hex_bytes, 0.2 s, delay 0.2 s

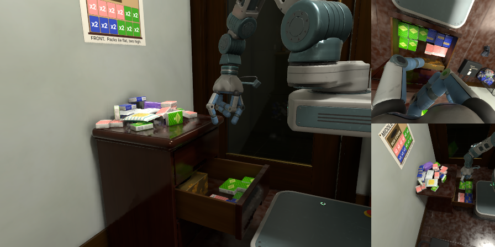R 134 201 902, -11 99 -10, -87 -14 -47, 62, tips 0 -41 157, -23 0 97, 0 40 157, 15 0 129. Base. Camera 793, -1 23 97, 100 4 0

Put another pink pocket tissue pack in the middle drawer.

6C787361A8367DC9859C1800800800800800800800800800800800800800800800
